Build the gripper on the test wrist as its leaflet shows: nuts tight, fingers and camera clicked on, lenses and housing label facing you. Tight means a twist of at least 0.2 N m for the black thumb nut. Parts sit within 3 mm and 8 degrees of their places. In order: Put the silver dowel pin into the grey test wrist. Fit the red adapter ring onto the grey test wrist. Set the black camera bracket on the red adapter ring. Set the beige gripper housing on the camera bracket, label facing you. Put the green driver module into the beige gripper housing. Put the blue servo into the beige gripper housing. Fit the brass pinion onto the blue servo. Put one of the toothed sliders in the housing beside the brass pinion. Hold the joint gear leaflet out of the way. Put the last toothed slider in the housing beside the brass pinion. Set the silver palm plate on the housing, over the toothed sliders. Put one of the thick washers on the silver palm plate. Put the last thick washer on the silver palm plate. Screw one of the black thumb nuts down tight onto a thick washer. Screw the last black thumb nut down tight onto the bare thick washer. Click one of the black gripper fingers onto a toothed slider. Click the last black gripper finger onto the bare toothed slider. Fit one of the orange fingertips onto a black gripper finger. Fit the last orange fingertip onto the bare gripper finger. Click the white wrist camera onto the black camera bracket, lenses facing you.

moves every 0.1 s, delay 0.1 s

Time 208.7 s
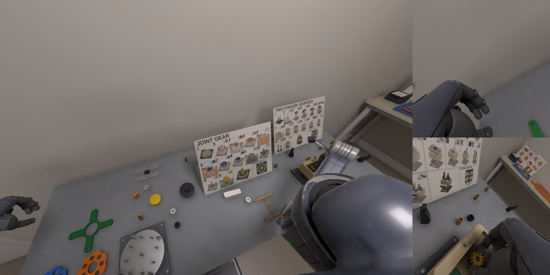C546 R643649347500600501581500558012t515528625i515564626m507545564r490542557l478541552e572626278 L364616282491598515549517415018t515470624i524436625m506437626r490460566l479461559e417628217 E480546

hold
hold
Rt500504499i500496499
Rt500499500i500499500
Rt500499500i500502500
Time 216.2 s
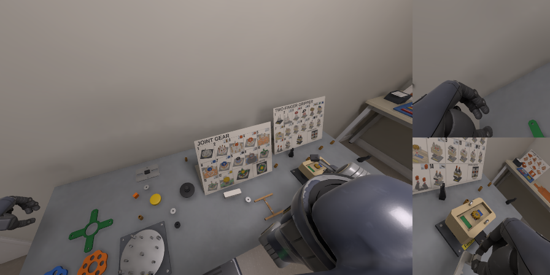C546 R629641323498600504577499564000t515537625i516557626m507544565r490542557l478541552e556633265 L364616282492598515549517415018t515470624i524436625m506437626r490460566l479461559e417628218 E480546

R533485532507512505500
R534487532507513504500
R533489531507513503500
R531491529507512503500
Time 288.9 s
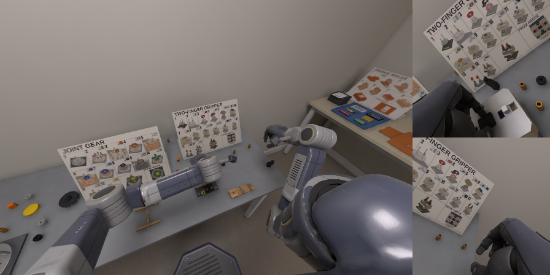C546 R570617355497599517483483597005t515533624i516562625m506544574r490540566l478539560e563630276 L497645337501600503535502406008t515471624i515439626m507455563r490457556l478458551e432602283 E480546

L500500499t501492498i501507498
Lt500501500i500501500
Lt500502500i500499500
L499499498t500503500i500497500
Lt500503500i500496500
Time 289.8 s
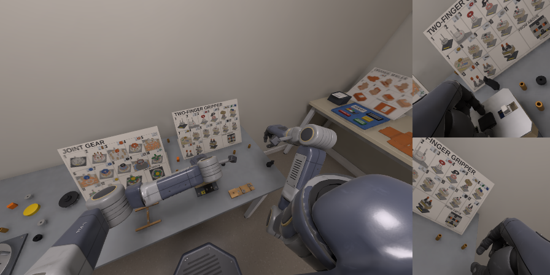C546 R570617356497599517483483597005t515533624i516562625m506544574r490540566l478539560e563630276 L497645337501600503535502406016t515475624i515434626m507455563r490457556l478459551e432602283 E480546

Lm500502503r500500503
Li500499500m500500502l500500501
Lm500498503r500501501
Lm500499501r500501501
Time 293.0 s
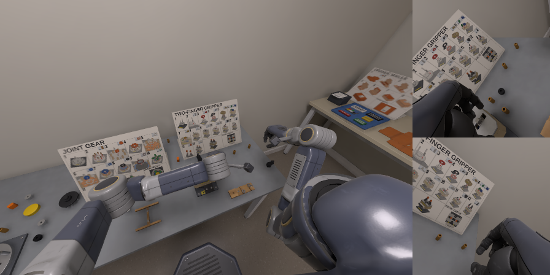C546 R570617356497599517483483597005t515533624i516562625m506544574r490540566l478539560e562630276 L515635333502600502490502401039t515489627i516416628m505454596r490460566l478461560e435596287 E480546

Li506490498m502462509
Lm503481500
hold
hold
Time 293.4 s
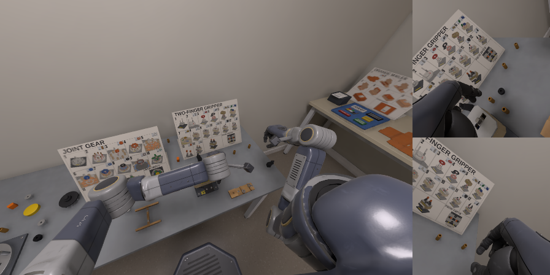C546 R570617356497599517483483597005t515533624i516562625m506544574r490540566l478539560e562630276 L515635333502600502490502401096t515511623i523396625m505398625r490460566l478461560e435596287 E480546

Li500498499
L502501498500502500500t500487502i500506500m500507500
L509506496500507500500t500482502i500511500m500512500
L518512494500513500500m500512500
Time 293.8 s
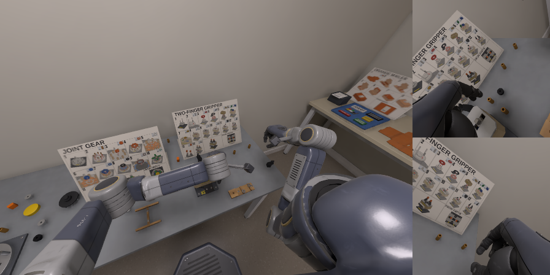C546 R570617356497599517483483597005t515533624i516562625m506544574r490540566l478539560e562630276 L516636332502600502487502401092t515506624i524400626m506398625r490460566l478461560e435596287 E480546

L527519492500520500500t500488500i500510500m500512500e507500501
L533524490500525501500t500489500i500512500m500512500
L536525489500527500500t500487500i500512500m500512500
L538526488500528500500t500487500i500511500m500512500
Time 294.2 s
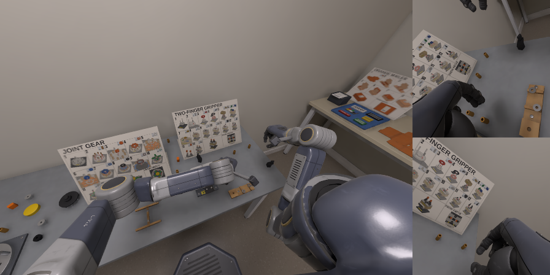C546 R570617356497599517483483597005t515533624i516562625m506544574r490540566l478539560e562630276 L528645329501600500457501410059t515489625i524415626m506414625r490460566l478461560e438597288 E480546

L538526489500528500500t500490500i500512500m500512500
L535527489500526500500t500499500i500504500m500506500
L527529491500521499500t501487497i499508499m500507498r500500499l501500499e521501499
L518529494500514499500t500498500i500504500m500504500r500499500l501500500e517502498
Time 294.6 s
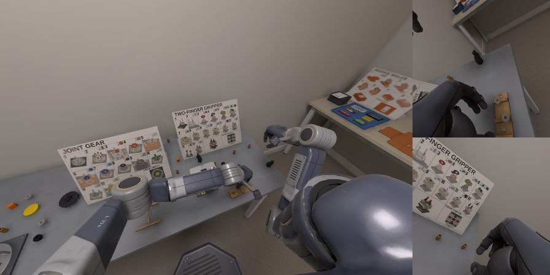C546 R570617356497599517483483597005t515533624i516562625m506544574r490540566l478539560e562630276 L544657324500600499425499434038t515479625i524426625m506426625r490460566l478461560e447597288 E480546

L509524497501507499500t501487497i499508499m500507498r500500499l500500499
L503517497501503499500t500504501i501500500m500500501r500500501l500500501
L500508498i500499500m500500501
L499501499500500500500
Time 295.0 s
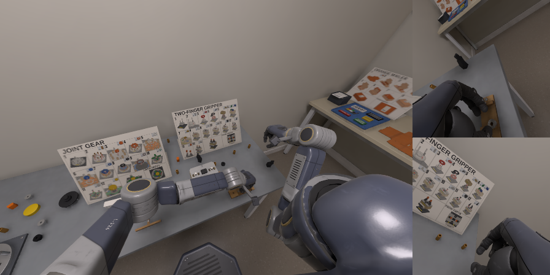C546 R570617355497599517483483597005t515533624i516562625m506544574r490540566l478539560e562630276 L548667324500600500418500442025t515472623i523432625m506431625r490460566l479461559e453599286 E480546

hold
hold
L499505499
L499511500
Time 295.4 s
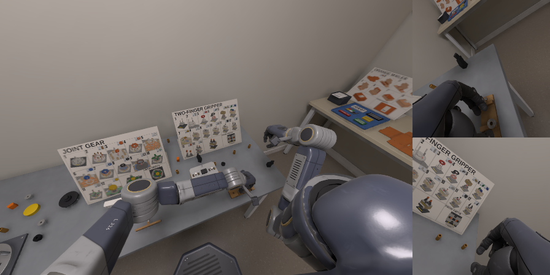C546 R570617356497599517483483597005t515533624i516562625m506544574r490540566l478539560e562630276 L548667324500600500418500442031t515476624i523430625m506430626r490460566l479461560e453599286 E480546

L499512499
L499511499
L499510499
L500507499
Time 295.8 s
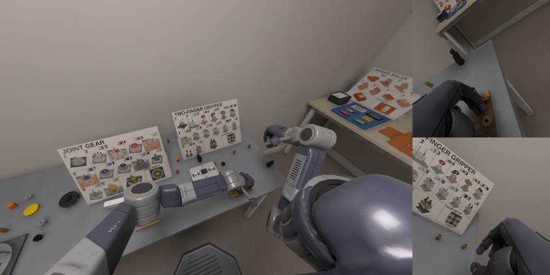C546 R570617356497599517483483597005t515533624i516562625m506544574r490540566l478539560e562630276 L548673324500600500418500442031t515476624i523430625m506430626r490460566l479461560e454601285 E480546

L500504499
hold
hold
hold
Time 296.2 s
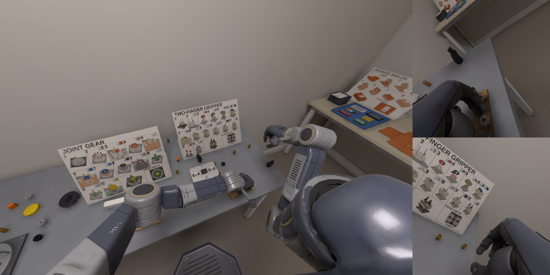C546 R570617356497599517483483597005t515533624i516562625m506544574r490540566l478539560e562630276 L548674324500600500418500442031t515476624i523430625m506430626r490460566l479461560e455602284 E480546

Lt500495500i500507500m500506500
Li500510500
Lt500495500i500504500m500506500
Lt500496500i500504500m500505500
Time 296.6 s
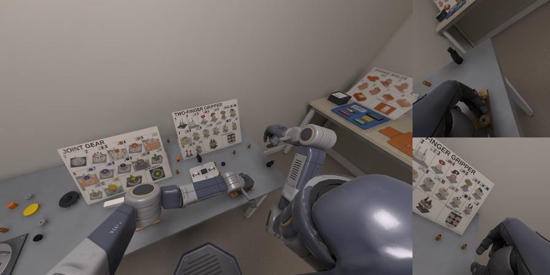C546 R570617356497599517483483597005t515533624i516562625m506544574r490540566l478539560e562630276 L548674324500600500418500442021t515472624i523437625m506435626r490460566l479461560e455602284 E480546

Lt500496500m500504500
Lt500496500
Lt500497499m500502499r500500499l500500499
L499499499t500495498i500503499m500503498r500500497l500500497
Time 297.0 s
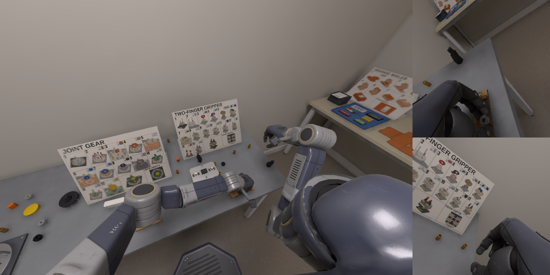C546 R570617356497599517483483597005t515533624i516562625m506544574r490540566l478539560e562630276 L548674324500600500418500442014t515468624i523439625m506439626r490460566l479461560e455602284 E480546

Lt500495499m500504499
Lr500500497
Lm500502500r500500497l501499498
Li499503500l501499498
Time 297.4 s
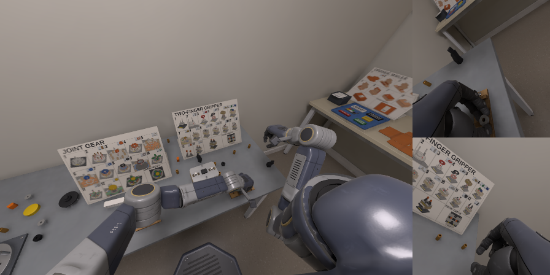C546 R570617356497599517483483597005t515533624i516562625m506544574r490540566l478539560e562630276 L548674324500600500418500442011t515467624i524440625m506441625r490460563l479461557e455602284 E480546

Lr500499497l500499498
L500496499t500498500i500502500
L500490499t500499500m500501500r500499500
L499480499i500501500l500501501
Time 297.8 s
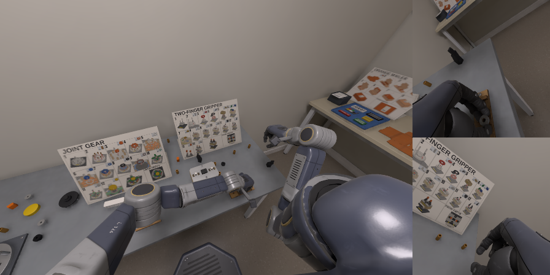C546 R570617356497599517483483597005t515533624i516562625m506544574r490540566l478539560e562630276 L548673324500600500418500442011t515467624i524441626m506441625r490459560l478459555e455601284 E480546

L497468499r500500502e491488509
L493459502500499500500t501499500r500500502l501501502e487484511
L484456506500497500500m500500499e481485510
L474459509500496500500r500500502e474487508
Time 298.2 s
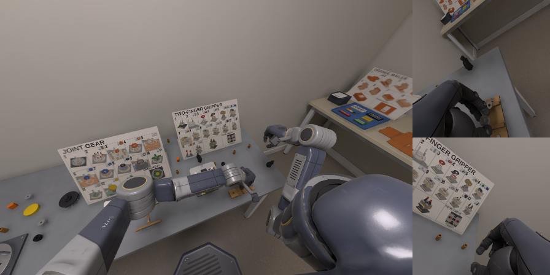C546 R570617356497599517483483597005t515533624i516562625m506544574r490540566l478539560e562630276 L546659325500600500419500441012t515468625i524441626m506441625r490459562l479461556e450597287 E480546

L464467514500496500500t500499499i500500499l500500501e469489505
L458474517499495500500
L455478518499494500500
L454481518500494500500t500498500i500501500m500500501
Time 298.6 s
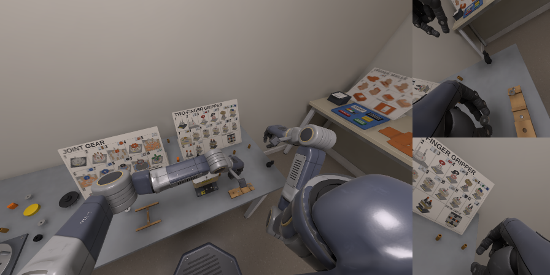C546 R570617356497599517483483597005t515533624i516562625m506544574r490540566l478539560e562630276 L530645332501600500424501435012t516468624i524440625m506441625r490459564l479461558e437593289 E480546

L454481518500494501500t500495499i499503500m500502500r500500499
L455481518500494501500t500494499r500500498l500499498e471490496
L455481518500494500500t500495499m500503499r500500497e472489495
L457485517500494500500t500497499
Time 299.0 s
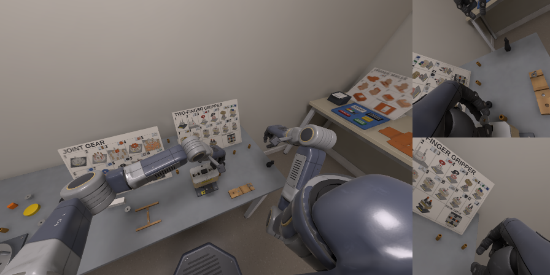C546 R570617355497599517483483597005t515533624i516562625m506544574r490540566l478539560e562630276 L510637341501600500430500428011t515467624i523441626m506441625r490459562l478460557e422590287 E480546

L462494515500495500500m500502500
L471504511499496500500t500498499i500502499m500501500r500500501
L483512506t501498500l501501501
L492516502500499501500r500500502
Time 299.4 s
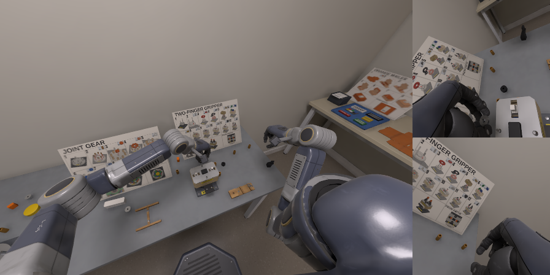C546 R570617355497599517483483597005t515533624i516562625m506544574r490540566l478539560e563630276 L495636347501600499436500423011t515467624i523441626m506441626r490459561l478460556e413589283 E480546

L497515500t501498500i500501500
L499510499l500500501
Lr500500501
L499500499t500499500l500500501
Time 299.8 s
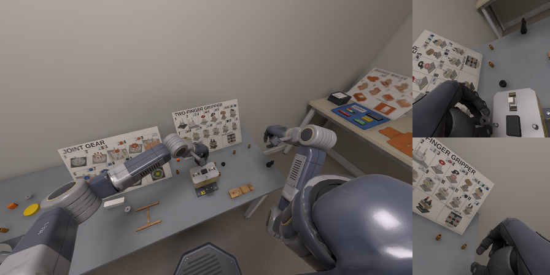C546 R570617355497599517483483597005t515533624i516562625m506544574r490540566l478539560e562630276 L494642348500600499436499423012t516468625i524441626m506441626r490459563l479461557e413592282 E480546

Lr500500501
hold
L500500497501500499500t500498499
L500502495
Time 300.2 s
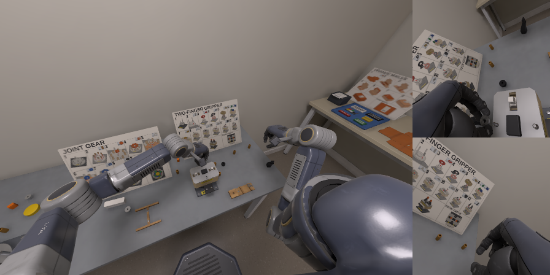C546 R570617355497599517483483597005t515533624i516562625m506544574r490540566l478539560e563630276 L494642348500600500436500423012t516468625i524441626m506442626r490459564l479461558e413592282 E480546

L500504493501500499500
L500505492502500499500r500500501l500500501e496503496
L500504493
hold
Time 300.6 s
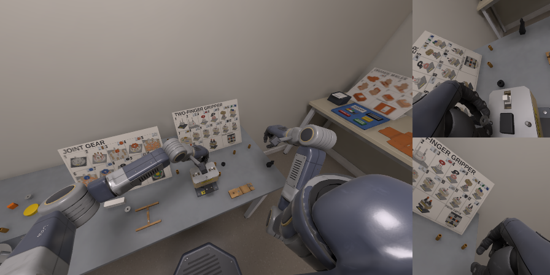C546 R570617355497599517483483597005t515533624i516562625m506544574r490540566l478539560e563630276 L494644345502600502436502423012t516468624i524441626m506442626r490459564l479461558e412594280 E480546

hold
hold
L499501499
L499502499500499500500
L499503498
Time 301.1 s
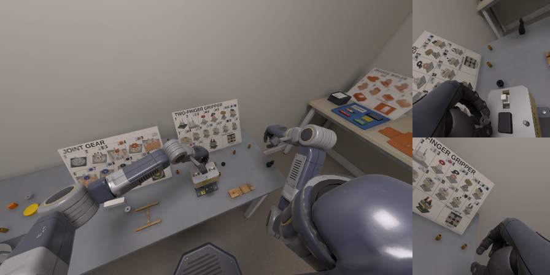C546 R570617355497599517483483597005t515533624i516562625m506544574r490540566l478539560e563630276 L494644345502600502436502423012t516468624i524441626m506442626r490459565l478461559e411594280 E480546

L500503498
hold
hold
hold
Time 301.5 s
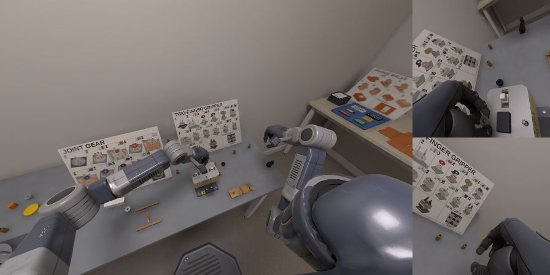C546 R570617356497599517483483597005t515533624i516562625m506544574r490540566l478539560e563630276 L494645345502600502437502423012t516468624i524441626m506442626r490459565l478461559e412595279 E480546

Lt500499500
Lt501500500i500501500m500501500
Lt500502500i500498500m500498500
Lt500503500i500497500m500497500
Lt500505500i500495500m500495500
Lt500506500i500494500m500493500
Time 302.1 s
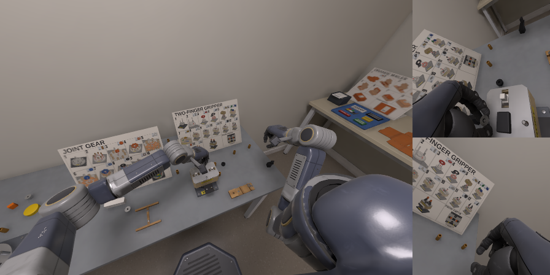C546 R570617356497599517483483597005t515533624i516562625m506544574r490540566l478539560e563630276 L494645345502600502437502423014t516469624i524439626m506440626r490459565l478461559e412595279 E480546

Lt500506500r500500501
L499500499t499505500l500500501
Lm500499500
hold
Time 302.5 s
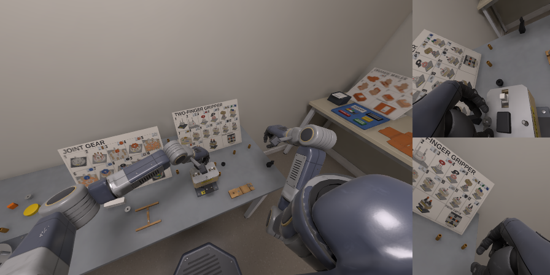C546 R570617355497599517483483597005t515533624i516562625m506544574r490540566l478539560e563630276 L494645345502600502437502423026t516475624i524434626m506433626r490459565l478461559e412595279 E480546

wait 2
Rt500498501i500502501m500500501
Rt500489502i500513502m499501511 Lt499501501
Rt500474503i500527502m498513534
Rt500463499i503536499m498544547
Rt500466497i506529497m499558538
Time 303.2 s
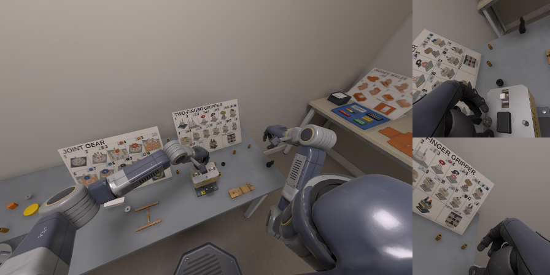C546 R570617356497599517483483597023t515522626i516575628m505544588r490540566l478539560e562630276 L494645345502600502437502423027t515475625i524433626m506433626r490459566l478461560e412595280 E480546

Ri506518496m502545517
Ri505507498m502525502 Lt499501500
Rm502510499 Lt499500500
hold
